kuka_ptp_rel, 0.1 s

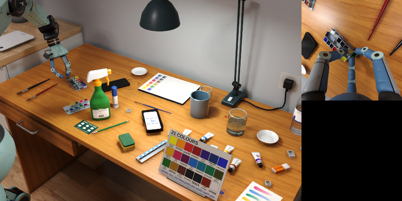R joints -24 61 62 -24 66 -40, 539 171 790, -9 -40 -91, 19 89 -41, 23, tips 0 -19 146, 17 10 147, -17 10 147. Torso joints 271. Base. Camera -443 -1009 1615, 68 47 -56, 56 -83 -1

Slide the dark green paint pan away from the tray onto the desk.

PTP_REL {A1 -0.11, A2 0.03, A3 -0.05, A4 0.01, A5 0.06, A6 0.10}
